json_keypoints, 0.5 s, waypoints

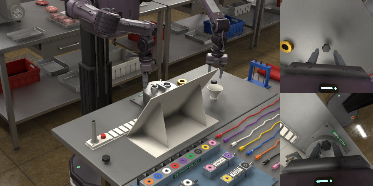R 324 -6 110, 0 0 -100, -80 61 0, 40. L 449 399 67, 0 0 -100, 80 60 0, 50. Base. Camera 1596 -1192 1013, -65 59 -49, 67 75 1
{"right": {"points": [323.8, -5.8, 229.9, 347.8, -24.3, 110.0, 300.1, 12.1, 109.9]}, "left": {"points": [448.5, 399.3, 187.0, 476.6, 420.0, 67.0, 420.5, 378.4, 67.0]}, "base": [0.0, 0.0, 0.000]}

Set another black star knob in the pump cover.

{"right": {"points": [323.8, -5.7, 229.6, 350.0, 8.8, 109.7, 298.3, -20.5, 109.6]}, "left": {"points": [448.5, 399.1, 187.0, 476.6, 419.9, 67.1, 420.5, 378.3, 67.0]}, "base": [0.1, 0.1, 0.000]}
